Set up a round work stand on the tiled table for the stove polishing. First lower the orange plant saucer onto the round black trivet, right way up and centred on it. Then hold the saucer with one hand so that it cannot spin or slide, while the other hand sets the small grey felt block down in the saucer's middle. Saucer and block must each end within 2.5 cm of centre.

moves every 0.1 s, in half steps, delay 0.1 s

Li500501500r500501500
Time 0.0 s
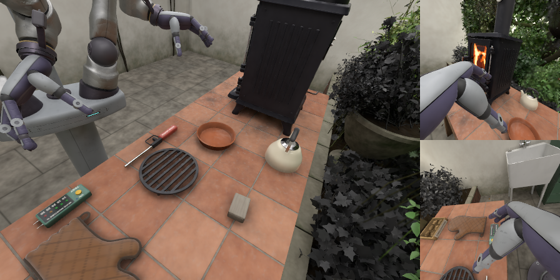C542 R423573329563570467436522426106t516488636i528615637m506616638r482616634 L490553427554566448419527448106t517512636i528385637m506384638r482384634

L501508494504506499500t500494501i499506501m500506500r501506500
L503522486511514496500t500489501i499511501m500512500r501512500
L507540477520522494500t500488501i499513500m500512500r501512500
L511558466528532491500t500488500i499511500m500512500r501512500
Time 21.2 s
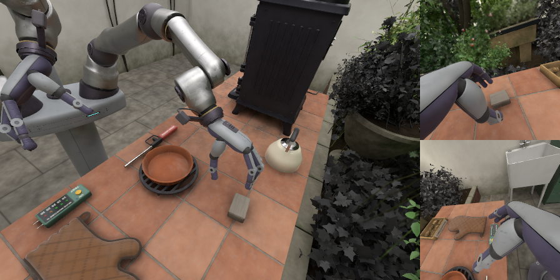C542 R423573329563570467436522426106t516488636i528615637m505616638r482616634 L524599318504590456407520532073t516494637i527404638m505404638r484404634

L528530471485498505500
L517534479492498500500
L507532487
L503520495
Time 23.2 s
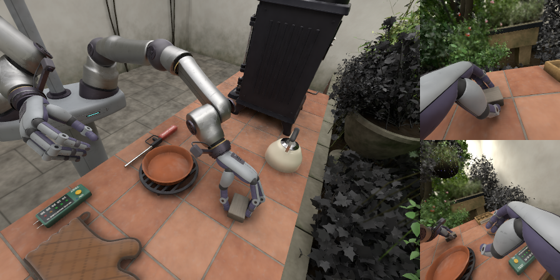C542 R436585328581558500522469407034t517525637i525576638m505575638r486576634 L528617310503586449406520529038t517477637i525423638m506423638r486422634

R528522491466448497500t500504500 Lt500496500
R528522491466448497500t500502499i500497499 Lt500499499i500501499m500502499r500503500
R526520491468448498500t501509498i500494499m500497499 Lt500489498i500505499m500504499r501506500
R526520491468446498500t500501500i500499500m500500499 Lt500487498i499507499m500505499
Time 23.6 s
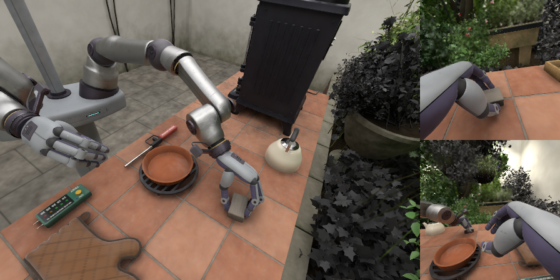C542 R441589328579559515551451429028t517529637i524573638m505573638r486574634 L528617310503586449406520529037t517477637i525424638m506424638r486424634

R526520491466446497500m500501500 Lt500488498m500504499
R527518489466446497500 L500498500m500503499r500504500
R526518491466448497500i500501500 L498484500t500493499m500503499r500504499
R527520489466448495500i500501500 L496466501t499496499i500503499
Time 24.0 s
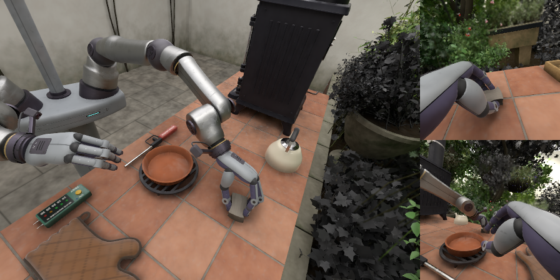C542 R447593327570564531571437469027t517530637i524573638m505574638r486574634 L528617310503586449406520529028t518471636i524427638m505426638r486429634

R527518489468448496500 L479452514500500502500t499497500m500502500
R526518491468448498500 L458450528i500502500r500503500
R528520493466448497500 L436456542502502502500
R527520495466448497500 L422468552503504505500
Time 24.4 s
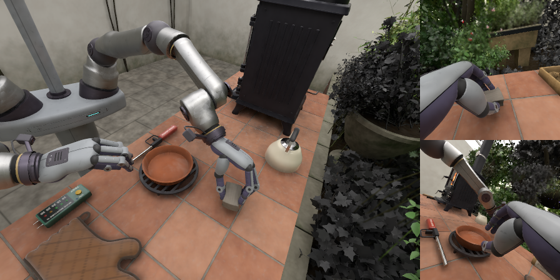C542 R453599327555573540573434520028t517530637i524573638m506574638r486574634 L520606316502586449406519529031t517474637i524427638m505427638r487431634

R525518499470452498500 L415474556m500502500
R520520500474458499500 L413476558503504505500t499495499r500503499
R518524502482472498500 L413476556503504505500
R519526506492486500500 L415478558503504505500t499496499
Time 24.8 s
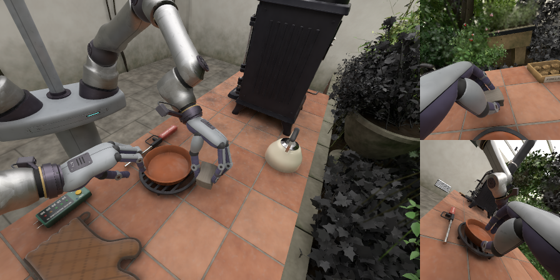C542 R457604327544581540561441553028t517530637i524573638m505574638r486574634 L502601327498586450407516532031t517475637i524427638m505427638r487432634

R521528508 L413478556
R522530511 L413478556503502505500
R518528510 L418486551503504505500
R516526511t500503500i500498500m500497500r500496500 L429496547
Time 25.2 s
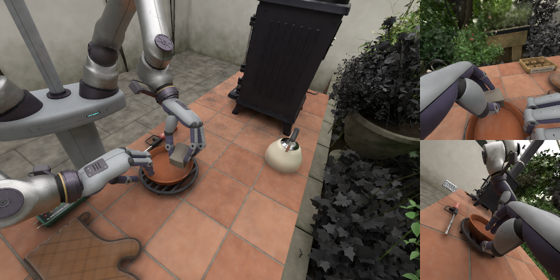C542 R462610330543581540560442555028t517530637i524573638m506574638r486574634 L484596339495587451407514534032t517476637i524427638m506428638r487432634

R509516506t500505500i500495500m500495500r501494500 L450510527504502503500
R504506503t500505500m500495500 L471520511
Rt500504500i500495500m500495500r501494500 L489518502
R500502500t500504500i500495500m500495500r500499500 L496506501
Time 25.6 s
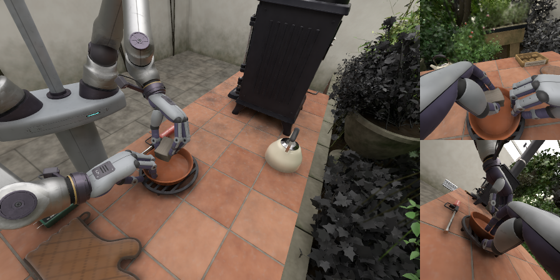C542 R463612330543581540560441555017t517535637i524568638m505568638r487568634 L476599342494587452407512535032t517476637i524427638m505428638r487432634

Rt500504500i500495500m500495500
R500504500t500504500i500495500m500495500r500500499
Rt500504500i500500499m500498500
Rt500504500i500501500m500500499
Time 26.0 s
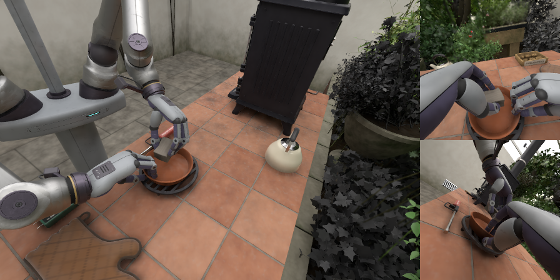C542 R463612330543581540560441555008t517540637i524565638m505564638r487569634 L476599342494587452407512535032t517476637i524427638m505428638r487432634

Rt499504500i500501500
R498502500t499504500m500501500
Rt500504500
Rt500501499i500498499
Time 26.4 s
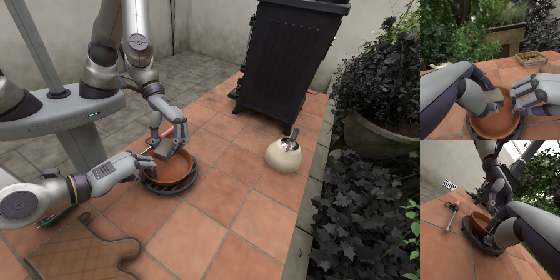C542 R463613330543581540560441555005t516544637i524566638m505565638r487569634 L476599342493587452407512535032t517476637i524427638m506428638r487432634

Rt501509496i499493497m500497498r500498499
Rt502519492i499487496m500494497r500497499
Rt503524489i499485494m500492496r500496499
Rt502519492i499488496m500494498
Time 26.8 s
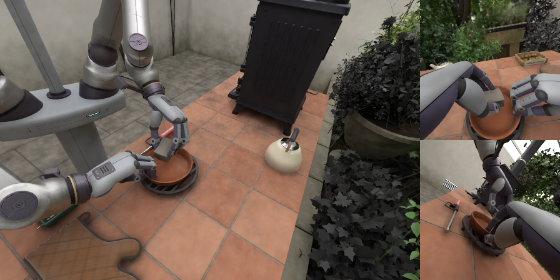C542 R463613330543581540560441555001t517546636i524564638m506564637r487569634 L476599342493587452407512535032t517476637i524427638m506428638r487432634

Rt502515494i499490496m500496498r500497499
Rt502517493i499489496m500495498r500496499
Rt502520491i499487495
Rt503523489i499486494m500494497
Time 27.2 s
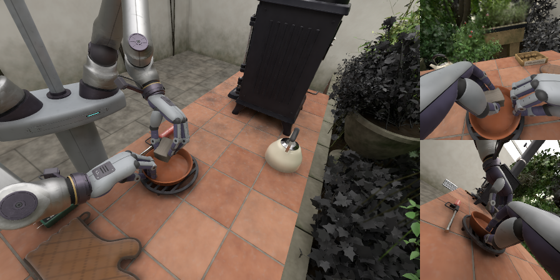C542 R463613330543581540560441555000t517546636i524563637m505563637r487568634 L476599342493587452407512535032t517476637i524427638m505428638r487432634

Rt503522490
Rr500496498
Ri499486495
hold
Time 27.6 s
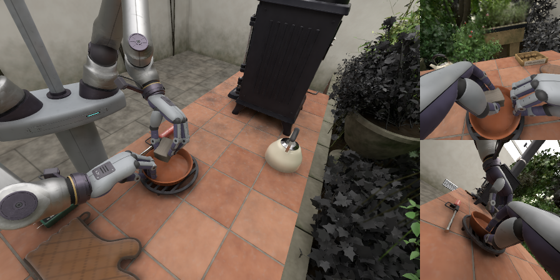C542 R463613330543581540560442555000t517547636i524563637m505563637r487568633 L476599342493587452407512535032t517476637i524427638m506428638r487432634

hold
hold
hold
hold
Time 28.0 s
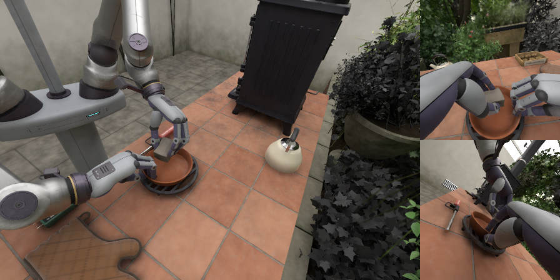C542 R463613330543581540560442555000t517547636i524563638m505563637r487568633 L476599342493587452407512535032t517476637i524427638m505428638r487432634

hold
hold
hold
hold
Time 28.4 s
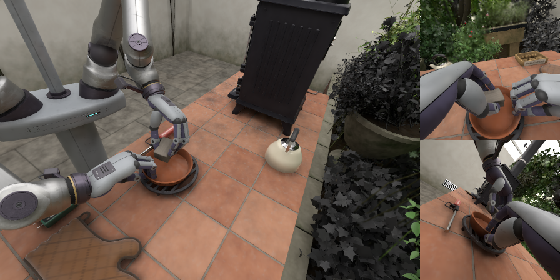C542 R463613330543581540560442555000t517547636i524563638m505563637r487568633 L476599342493587452407512535032t517476637i524427638m506428638r487432634

hold
hold
hold
hold
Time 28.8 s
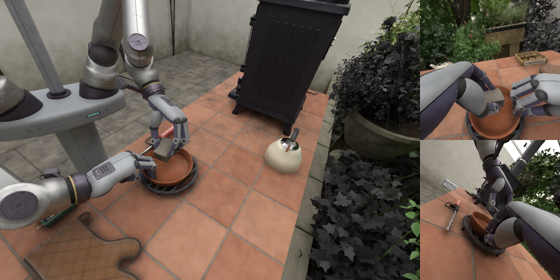C542 R463613330543581540560442555000t517547636i524563638m506563637r487568633 L476599342493587452407512535032t517476637i524427638m505428638r487432634

hold
Rt502521490r500497499
Rt501520491
Rt500514494i499490496m500497498r500498500
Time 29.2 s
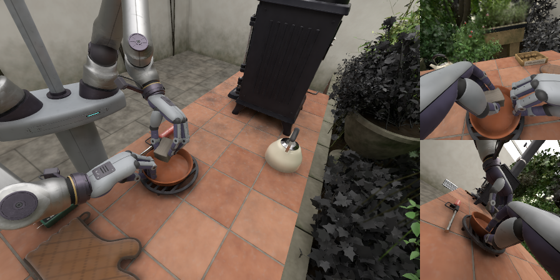C542 R463613330543581540560442555000t517547635i524563638m505563637r487568633 L476599342493587452407512535032t517476637i524427638m505428638r487432634

Rt500514495
hold
Rm500496499
hold
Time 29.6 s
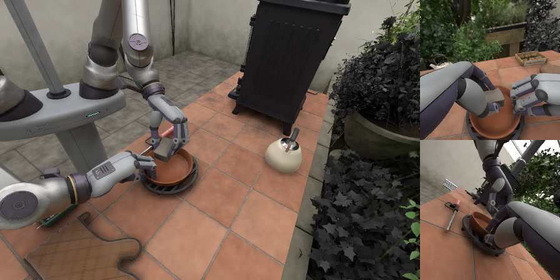C542 R463613330543581540560441555001t516546636i524564638m506563637r487568633 L476599342493587452407512535032t517476637i524427638m506428638r487432634

hold
hold
hold
hold
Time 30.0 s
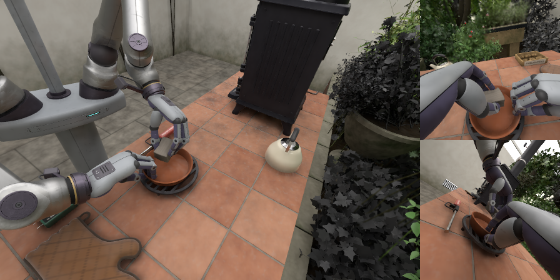C542 R463613330543581540560441555001t516546636i524564638m505563637r487568634 L476599342493587452407512535032t517476637i524427638m506428638r487432634

hold
hold
hold
hold
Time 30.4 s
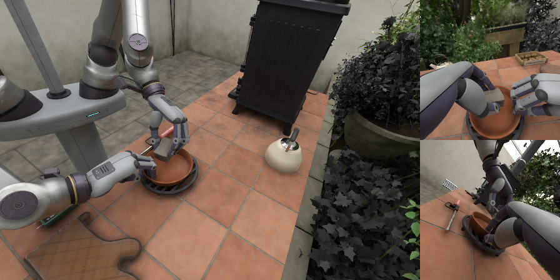C542 R463613330543581540560441555001t516546636i524564638m505563637r487568634 L476599342493587452407512535032t517476637i524427638m505428638r487432634

hold
hold
hold
hold
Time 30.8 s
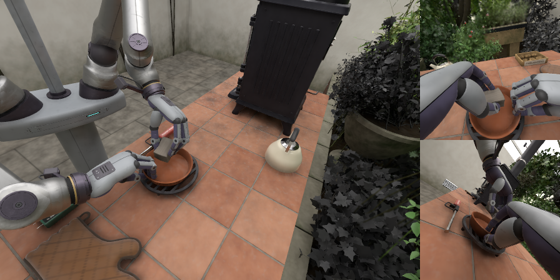C542 R463613330543581540560441555001t516546636i524564638m506563637r487568634 L476599342493587452407512535032t517476637i524427638m505428638r487432634

hold
Rt501514494r500497499
hold
hold
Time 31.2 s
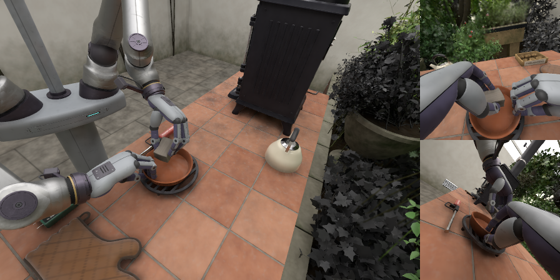C542 R463613330543581540560442555001t516546636i524564638m505563637r487568633 L476599342493587452407512535032t517476637i524427638m505428638r487432634

hold
L501514496
L499528494
L498538491
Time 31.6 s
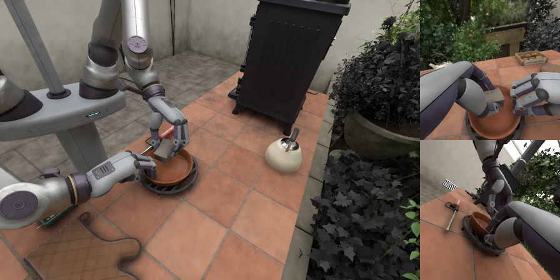C542 R463613330543581540560441555001t516546636i524563638m505563637r487568633 L476602342493587452407512535032t517476637i524427638m506428638r487432634

L498540489
L500536492
L499526494
L499520496
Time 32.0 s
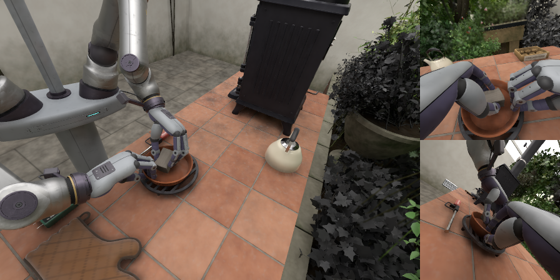C542 R463613330543581540560442555001t516546636i524563638m506563637r487568633 L476609340493587452407512535032t517476637i524427638m506428638r487432634

L499516496
L500510498
hold
L500504500500500500500
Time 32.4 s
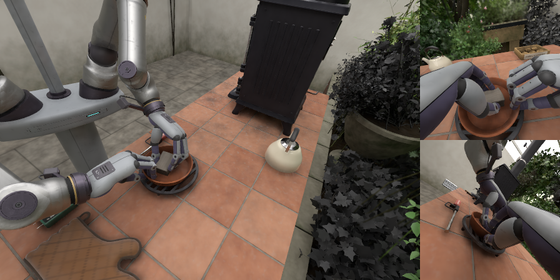C542 R463613330543581540560442555001t516546636i524563638m506563637r487568633 L476611339494587452407513535032t517476637i524427638m506428638r487433633

hold
hold
hold
hold
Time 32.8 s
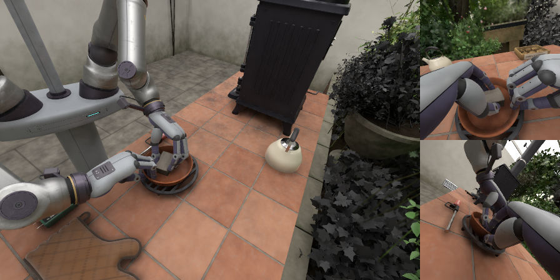C542 R463613330543581540560441555001t516546636i524563638m505563637r487568633 L476611339494587452407513535032t517476637i524427638m505428638r487433633

hold
L500500500500500500500
Rt500513495r500497499
hold
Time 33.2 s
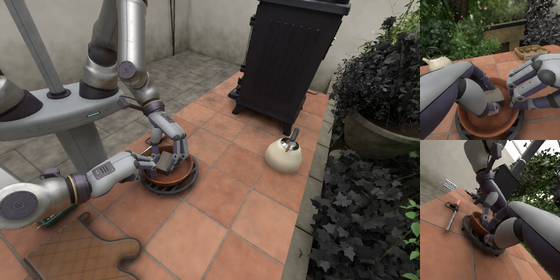C542 R463613330543581540560441555001t516546636i524563638m505563637r487568633 L476611339494587452407513535032t517476637i524427638m506428638r487433634

hold
Li500501500r500501500
L500502500t500498500i500498500m500498500r500497500
L500504500t499503500i501492500m500491500r499492500
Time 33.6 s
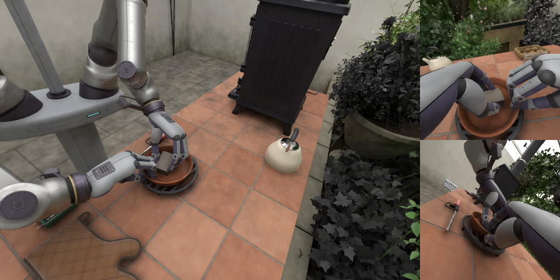C542 R463613330543581540560441555001t516546636i524563638m506563637r487568633 L476611339494587452407513535032t517476637i524427638m506428638r487432634

Lt499507500i501488500m500487500r499486500
L500504500500500502500t499507499i501489499m500489499r499488500
Lt500506499r499490500
Lt500502500i500498500r499489500
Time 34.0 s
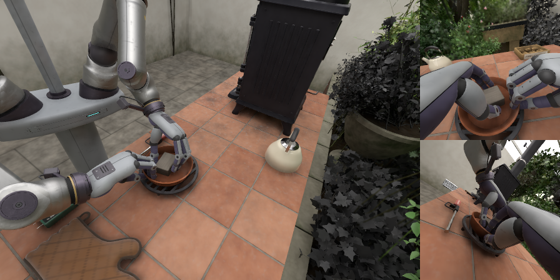C542 R463613330543581540560441555001t516546636i524563638m505563637r487568633 L476611339494587452407512535054t516484637i526413638m505414638r486420633

Lr499488500
Lt500499500r499490500
hold
Lr500501500
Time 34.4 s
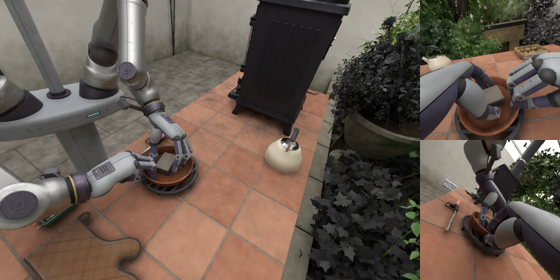C542 R463613330543581540560441555001t516546636i524563638m505563637r487568633 L476611339493587452407512535054t517484637i526413638m505413638r484407633

Lr500505501
hold
L500498500r500505500
L498498500
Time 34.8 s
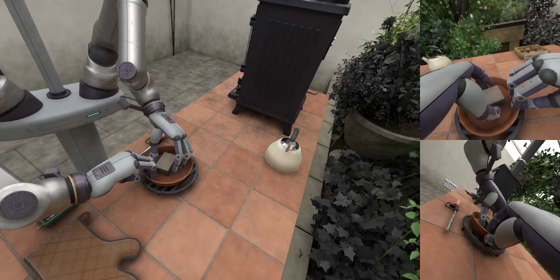C542 R463613330543581540560441555001t516546636i524563638m505563637r487568633 L476611339494587452407512535054t517483637i526413638m505413638r485411634

L500486502
L501472506
L501454515r500499500
Rt500510496i500492497m500497498 L502442523t500503500i500498500m500498500r500497500
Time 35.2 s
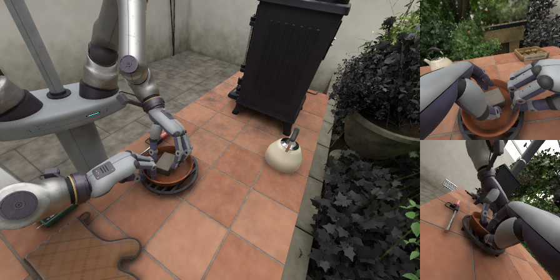C542 R463613330543581540560441555001t516546636i524563638m506563637r487568633 L476607340494587452407512535054t517483637i526413638m506413638r485413633

Rt500504499i500497499m500499499r500499500 L498438540t500504500i500496500m500496500r500495500
Rt500499500i500501500m500501500r500501500 L494440558t500502500i500498500m500498500r500498500
R500498500t500499500i500501500m500501500 L492446562t500505500i500495500m500495500r500495500
R500496500t500498500i500502500m500502500r500502500 L493458556t500502500i500498500m500498500r500498500
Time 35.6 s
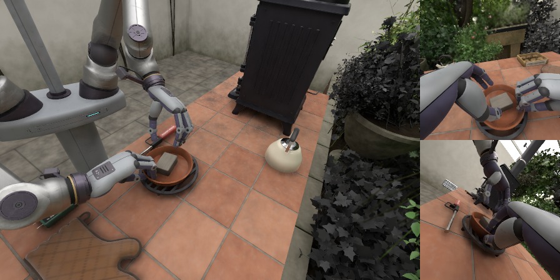C542 R463612330543581540560441555004t516544636i524565638m505564637r487569633 L475592352494587451407513534061t516487637i526410638m505410638r485409634

R500494500t500498500i500502500m500503500r500503500 L496470542t500505500i500496500m500496500r500496500
Rt500494500i500505500m500505500r500505500 L496480528m500497500
R502496500t500489500i501506500m500506500r499506500 L497492514
R500494500i500504500r500504500
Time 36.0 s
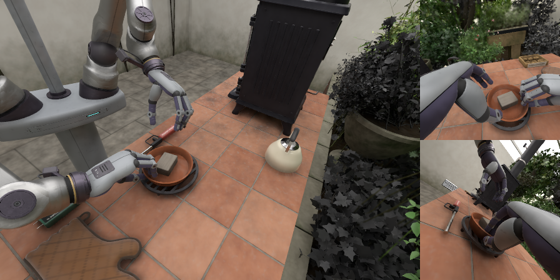C542 R463611330543581540560441555015t516538636i524570638m505569637r486574633 L474587358494587451407513535069t516491637i526406638m505406638r484406634

R495486495r500501500 L500500500
R488474489r500498500
R478460485r500497500
R469446481t500496500i500503500m500503500r500501500
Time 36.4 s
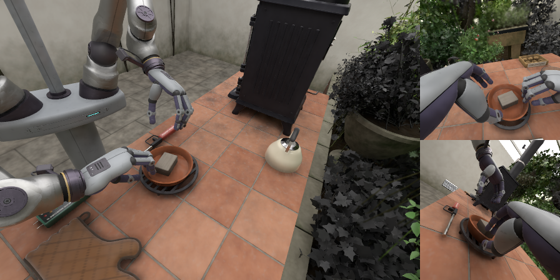C542 R460606328543581540560441555023t516532636i524571638m505572637r486573633 L474587358493587452407512535069t516492637i526406638m506405638r484405634

R454442485t500494500i501505500m500505500r500504500
R441442490t500497501i500503500m500503501r500502500
R436448493t500493500i501506500m500507500r499506500
R444456497t500497500i500503500m500503500r500503500
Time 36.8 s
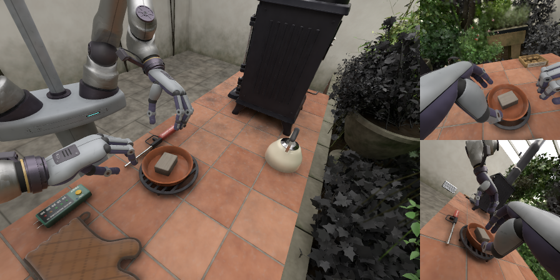C542 R449594326543581540560441555034t516527637i525576638m506577638r486577634 L474587358493587452407512535069t516492637i526406638m505405638r484405634

R458468498t500494500i501506500m500506500r499506500
R472480498
R486490499
hold
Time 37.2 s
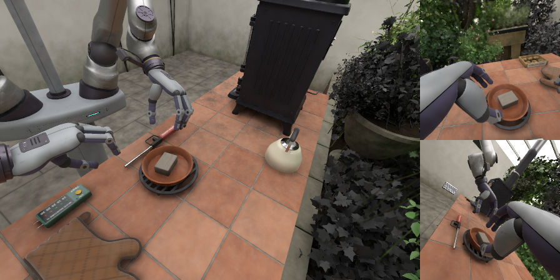C542 R442589325543581540560441555044t516521637i525582638m506582638r485583634 L474587358493587452407512535069t516492637i526406638m506405638r484405634

hold
hold
hold
hold
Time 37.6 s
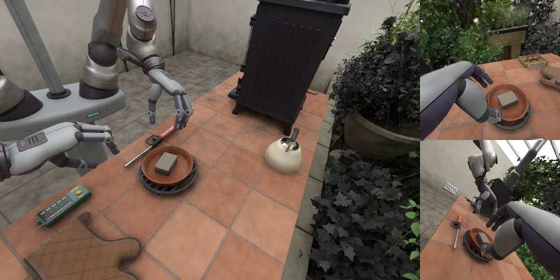C542 R442589325543581540560441555045t516521637i525582638m506583638r485583634 L474587358493587452407512535069t516492637i526406638m505405638r484405634

hold
hold
hold
hold
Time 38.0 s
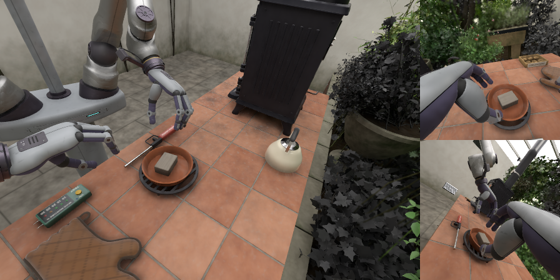C542 R442589325543581540560441555045t516521637i525582638m505583638r485583634 L474587358493587452407512535069t516492637i526406638m506405638r484405634

hold
hold
hold
hold
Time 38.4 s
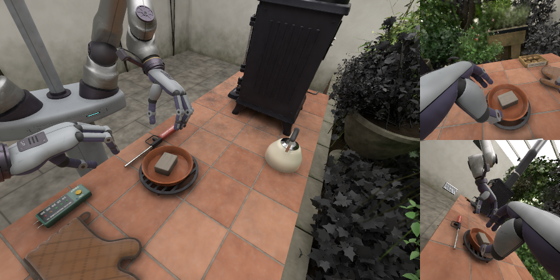C542 R442589325543581540560441555045t516521637i525582638m505583638r485583634 L474587358493587452407512535069t516492637i526406638m505405638r484405634

hold
hold
